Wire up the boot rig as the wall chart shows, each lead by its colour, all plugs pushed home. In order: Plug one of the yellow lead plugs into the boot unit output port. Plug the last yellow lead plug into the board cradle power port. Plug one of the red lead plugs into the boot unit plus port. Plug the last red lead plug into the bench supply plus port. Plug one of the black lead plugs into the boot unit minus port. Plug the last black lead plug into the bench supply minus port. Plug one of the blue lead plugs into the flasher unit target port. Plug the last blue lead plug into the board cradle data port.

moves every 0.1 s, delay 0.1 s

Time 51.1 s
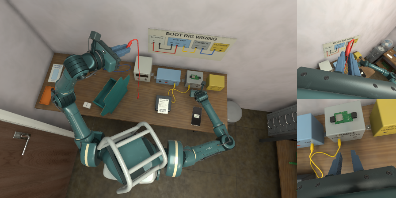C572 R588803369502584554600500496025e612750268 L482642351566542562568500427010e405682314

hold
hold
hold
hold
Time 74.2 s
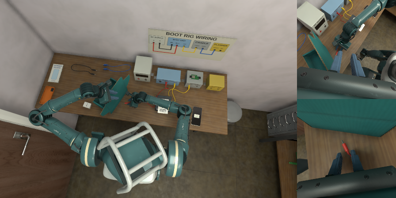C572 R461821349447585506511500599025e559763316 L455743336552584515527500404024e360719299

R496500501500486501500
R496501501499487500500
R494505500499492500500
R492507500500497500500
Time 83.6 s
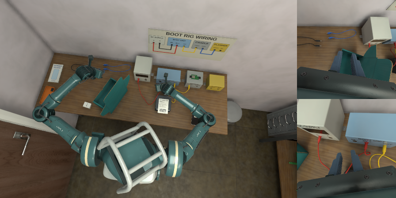C572 R525793377478583552595506530025e595751298 L424758387519584551594500465024e362723304

R527490494500494495500 L498505502
R516495497500496497500
hold
hold
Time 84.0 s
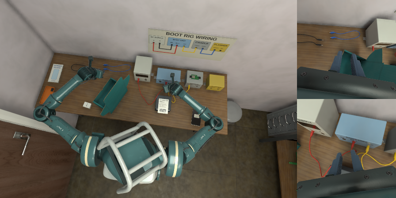C572 R534790375480584551593500537025e599748294 L423760388517584552595500468024e362723304

R500500500
hold
B501504495
B504510487
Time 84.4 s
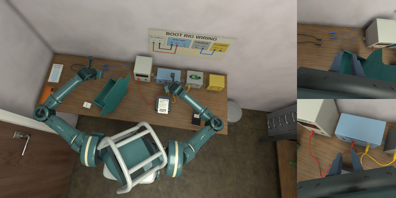C572 R534790375480584551593500537025e599748294 L423760388517584552595500468024e362723304

B507517477
B510523470
B511528463
B513531459
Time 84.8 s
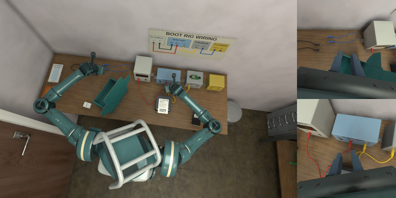C572 R537790375485584552596500529025e594748288 L427760398522584550592500460024e359723320

B513533457
B513532457
B513530460
B512527464
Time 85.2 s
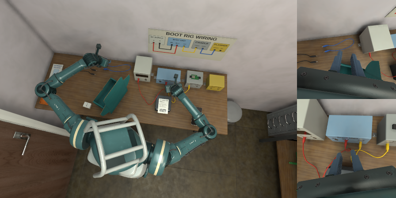C572 R540790374491584554598500518025e588748283 L433760409528584547586500450024e357723337

B509522470
B506516478
B503509488
hold
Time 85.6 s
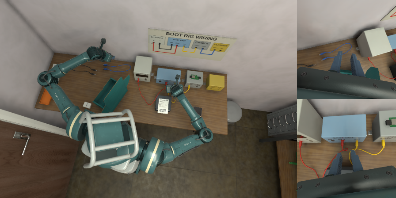C572 R543790374495584554600500510025e582748278 L439760417531584545582500443024e358723354

hold
L491511500499490500500 B500500500
L480522501497479499500
L475528501497475498500
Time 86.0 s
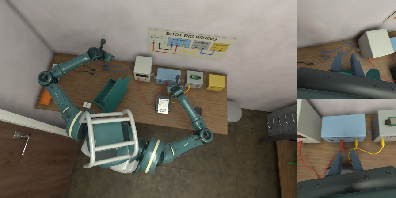C572 R543790374495584554600500509025e582748277 L437763417527584547587499451024e357723354

L475527500497474499500
L476527499497474499500
L476527500497474499500
L475528500497474499500
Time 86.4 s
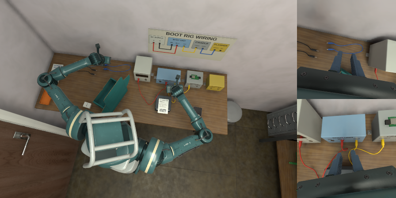C572 R543790374495584554600500509025e582748277 L426775418510586550599495488024e355727353

L476527499497474499500
L476527498496474499500e502503502
L476527498496475498500
L476526499497475498500
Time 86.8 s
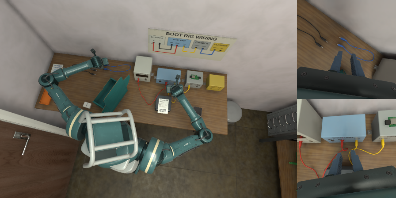C572 R543790374495584554600500509025e582748277 L415787417493589546596494527024e355729354

L476528498497474499500
L477527498497474499500
L478526497497475499500
L479525497496475499500
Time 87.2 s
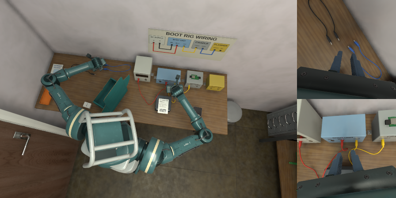C572 R543790374495584554600500509025e582748277 L405799416479591536579494562024e356732354

L481525497496474499500
L483524497497474499500e509505507
L484523497497476499500
L483524498498479499500
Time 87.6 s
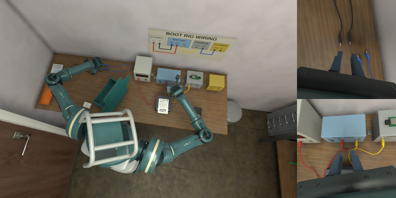C572 R543790374495584554600500509025e582748277 L397810415469593521549497587024e359735357

L484527498498481499500
L487525499498483499500
L491520500498486499500
L496511500499492499500
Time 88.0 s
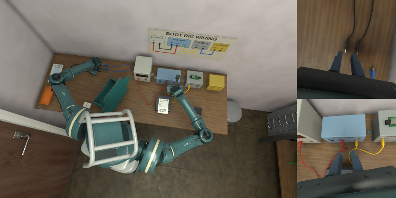C572 R543790374495584554600500509025e582748277 L390821415466594509523499597024e361739358

hold
hold
hold
L495505501500501500500
L491510501500503500500
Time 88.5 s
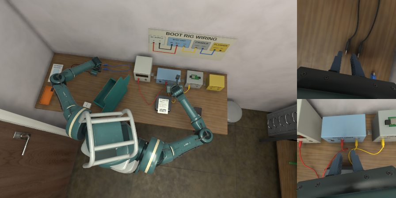C572 R543790374495584554600500509025e582748277 L390822414466594506518500598024e362741359

L492511501
L495509501
L498509501
L499508500
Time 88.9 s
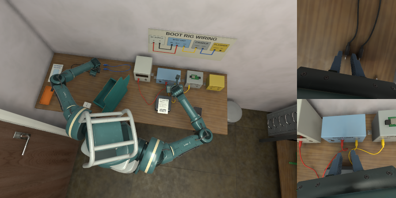C572 R543790374495584554600500509025e582748277 L387826415467594507521500598024e362742358

L500505500
L500501500500500500476
hold
hold
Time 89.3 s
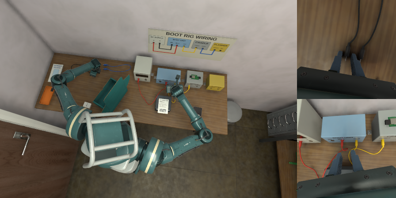C572 R543790374495584554600500509025e582748277 L386828415467594507521500598024e362743359

hold
hold
hold
L500499500
L500486499
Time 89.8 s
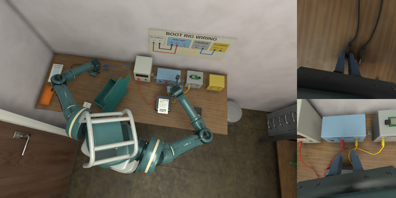C572 R543790374495584554600500509025e582748277 L387828415467594507521500598010e362743359

L500469499
L500455498501504502500
L500447498502509503500e486478492
L499441498503515505500e484479489
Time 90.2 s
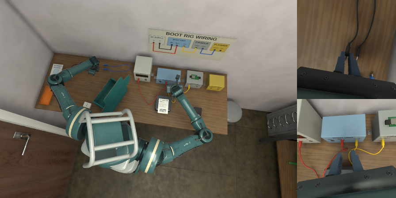C572 R543790374495584554600500509025e582748277 L387817414466594509523499597010e359739356

L499437497503518507500e484482486
L500437496503519507500
L500436496503518507500
L500435496504518507500
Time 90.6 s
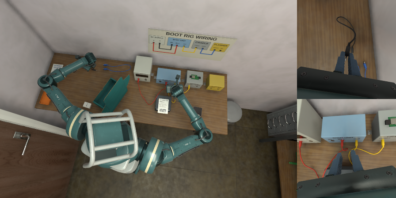C572 R543790374495584554600500509025e582748278 L387790413462590522547498588010e352731351

L500436495504518506500
L500436494503518506500
L501437494504518507500
L501439495507518506500e493489490
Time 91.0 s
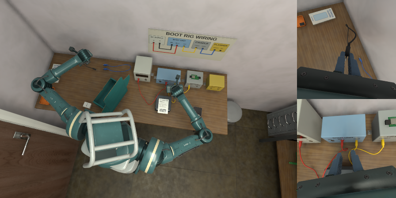C572 R543790374495584554600500509025e582748278 L387762411463585538570498572010e347726346

L501440495510518505500
L502440493512519504500
L503441493512520504500
L503441493513520504500
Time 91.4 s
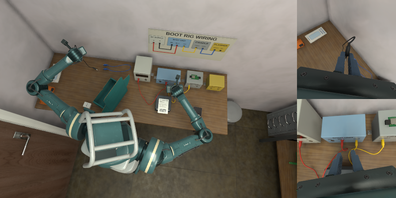C572 R543790374495584554600500509025e582748277 L387735408470575559587496549010e344723341

L503442492513520503500
L504441491513520503500
L505441491513520504500
L507441489513520504500
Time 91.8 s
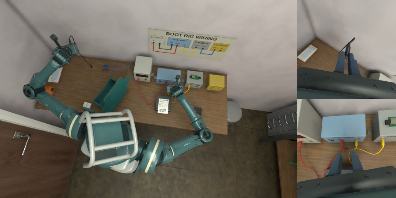C572 R543790374495584554600500509025e582748277 L389709405488560579598495520010e341722337

L509442487513520503500e499490495
L513442485512520502500
L516441482510519501500
L520442479508518499500
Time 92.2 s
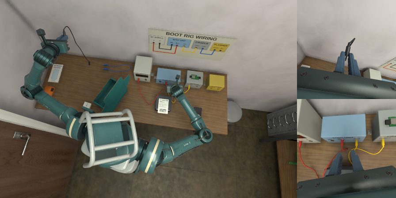C572 R543790374495584554600500509025e582748278 L394680398514543589599499485010e343715337

L523443477507518498500
L526445475506518497500
L529446474506518497500e517469503
L533449472506518497500
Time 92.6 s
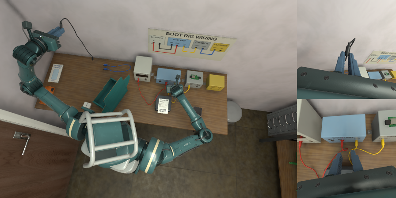C572 R543790374495584554600500509025e582748278 L403658389536535587593499462010e348706339

L537453470506518498500
L542460468503517500500
L546469467498515502500
L552478465496514504500
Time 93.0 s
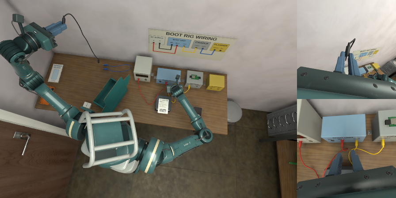C572 R543790374495584554600499509025e582748277 L419638376558529576580500439010e358692340

L554487465495513505500
L555498466495513505500e530477497
L554508468494512506500e526483498
L550518472493508509500
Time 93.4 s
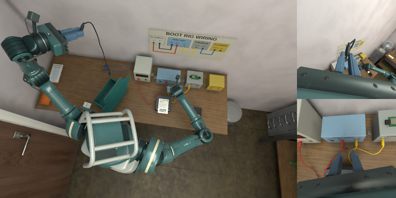C572 R543790374495584554600500509025e582748278 L445633359570540559564500423010e375677339

L547525475491505512500
L540529479490503512500
L533530483491501511500
L526529486493501510500
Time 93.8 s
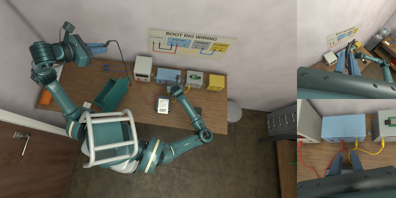C572 R543790374495584554600500509025e582748278 L462642350567556549559500419010e385673339

L523526488494501508500
L519521491495501507500
L514516493496501506500
L508509496
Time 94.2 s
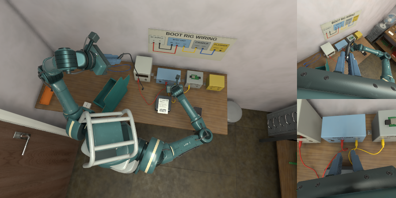C572 R543790374495584554600500509025e582748278 L473653344559569542558500418010e392671340

hold
hold
hold
hold
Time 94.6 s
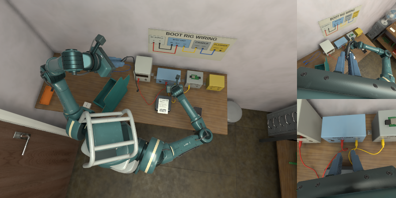C572 R543790374495584554600500509025e582748277 L475656343558571540557500418010e394671340

hold
hold
hold
hold
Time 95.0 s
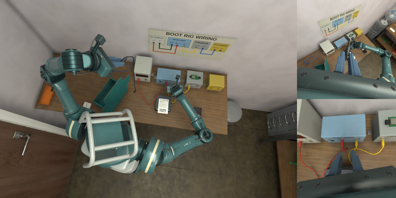C572 R543790374495584554600500509025e582748277 L475656343558571540557500418010e394671340

hold
hold
hold
hold
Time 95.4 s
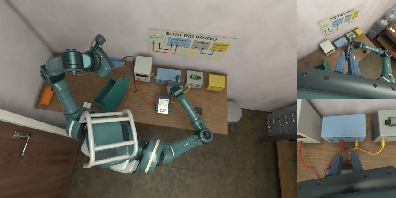C572 R543790374495584554600500509025e582748277 L475656343558571540557500418010e394671340

hold
hold
hold
hold
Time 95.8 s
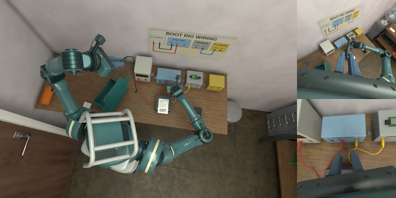C572 R543790374495584554600500509025e582748277 L475656343558571540557500418010e394671340

hold
hold
hold
hold
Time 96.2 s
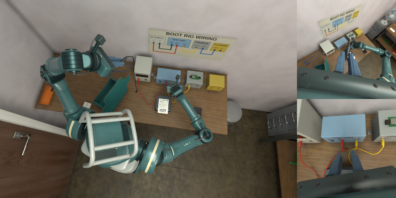C572 R543790374495584554600500509025e582748277 L475656343558571540557500418010e394671340

hold
hold
hold
hold
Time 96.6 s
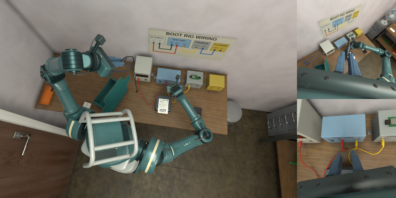C572 R543790374495584554600500509025e582748277 L475656343558571540557500418010e394671340

hold
hold
L500513499499500501500
L501526498498501503500
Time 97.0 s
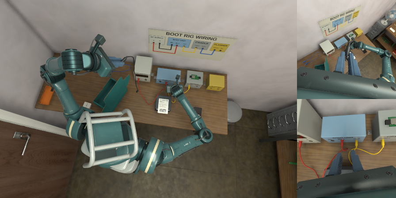C572 R543790374495584554600500509025e582748277 L475656343558571540557500418010e394671340

L501537497498501504500
L501543496497501505500
L501547495496502506500
L502549495496502506500e492514513
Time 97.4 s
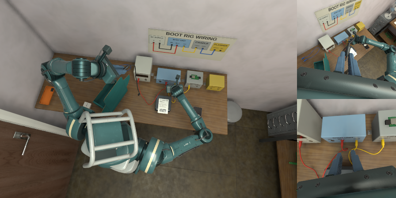C572 R543790374495584554600500509025e582748277 L475673342554576537556500417010e391676345

L502550496496502506500e493514512
L502550496496502506500e496514512
L504550497496502506500
L507549498496502506500
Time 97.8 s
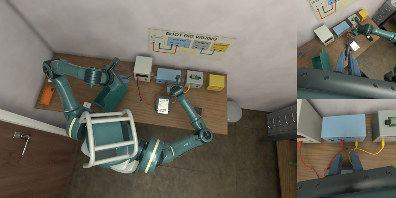C572 R543790374495584554600500509025e582748277 L476695340548582531554500416010e388683351

L511548501497501505500
L515547503498501503500
L519545505
L521543507500502500500
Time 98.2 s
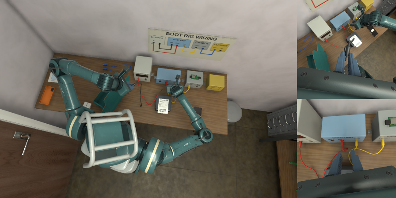C572 R543790374495584554600500509025e582748277 L481716340543586526552500415010e391689357

L523540509
L523538510
L522535509500501500500e515511508
R500498499500499500503 L520531507501502500500
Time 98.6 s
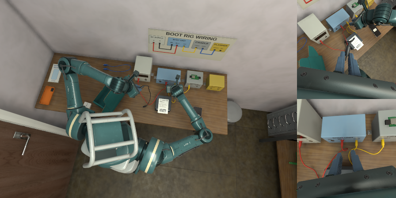C572 R543790374495584554600500509025e582748277 L491734344543587525550500414010e399695362

R499488491498494502500 L518525504509507501500
R498476483495488504500 L518521500518512502500
R497466476493483506500 L518520497523515503500
R497460472492479507500 L518519497523515503500
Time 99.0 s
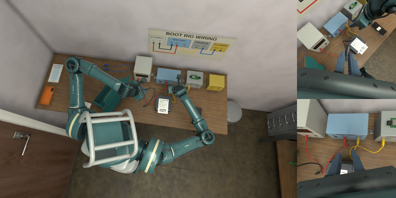C572 R542783369486586549598504521028e583746275 L499745345545582535538517409010e407697363

R497457469492477507500 L518519498523515503500
R496457468491477507500 L518518498523515503500
R495459468491477507500 L519518497522515503500
R494464469491477508500 L519519496522515503500
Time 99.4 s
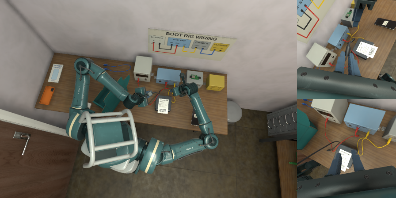C572 R542765355465589530585517550028e585739271 L507753344551570550516550415010e419696361

R492475472491477507500 L519519496522515503500e530498489
R489486475491477507500 L519518496523515503500
R485499478491478507500 L519518496523515503500
R483510482492480506500 L519518495522515503500
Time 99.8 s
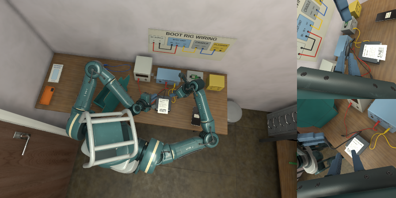C572 R537756343449586501558534574028e584737274 L516763342562552559493579439010e436696355

R484516488493484504500 L518517495520514503500
R487515492495489503500 L515515496518512503500
R492510496498494502500 L508509497511508502500
L503503499
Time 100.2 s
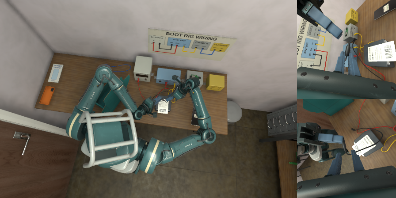C572 R532762339446583486543542580028e583739278 L522769341570540559481590462010e444698352

L500500500
hold
R499501500
R494504499
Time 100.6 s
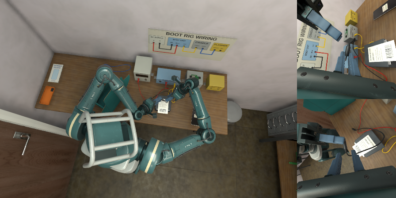C572 R531762339446583485543542580028e583740278 L522769341571540559480591463010e445698351

R490509498499501500500
R489512498
R491513498
R493511498
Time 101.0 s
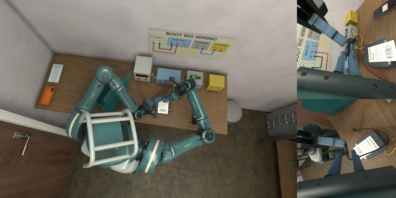C572 R527766338446583485543543580028e582741278 L522769341571540559480591463010e445698351

R495508499
R497504499
hold
R500500500
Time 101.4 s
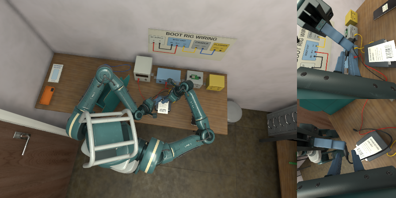C572 R525769337446583485543543580028e582743278 L522769341571540559480591463010e445698351

R500500501500500500472
hold
R500500500
hold
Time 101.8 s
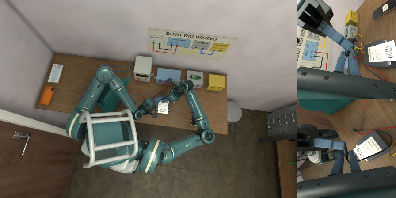C572 R525769337446583485543543579013e582743278 L522769341571540559480591463010e445698351

hold
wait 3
L500500500500500500513
hold
hold
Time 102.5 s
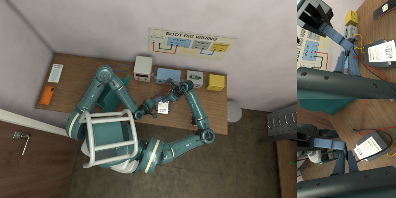C572 R525769337446583485543543580011e582743278 L522769341571540559480591463015e445698351

hold
L492498500497499500500
L478495499491497500500
R505503502501504498500 L467491503486495501500e463488514
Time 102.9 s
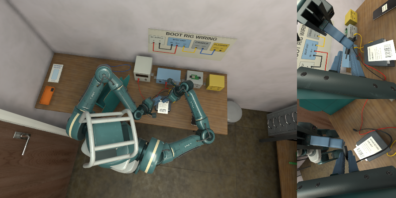C572 R526769337446583485543543579011e582743278 L520768341570542558481589459023e444698352

R513510504503512495500e506497484 L464487511482495501500e447486517
R515517510504519493500e506498482 L464485522479494501500e431489518
R507521520505522493500e503501490 L464484531477493502500e421493514
R498526530505523492500 L462484535476493502500e417497505
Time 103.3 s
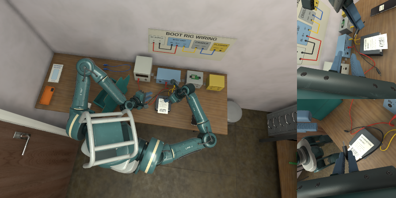C572 R530774341450587500561535571011e584743273 L504763347564558550484574434023e422693359

R493530537505524491500 L460483536477493501500e418500497
R490532540505524492500 L460482537477493501500e427505491
R489533543506525492500 L463481539477493501500
R489535542506525491500 L466482538478494501500
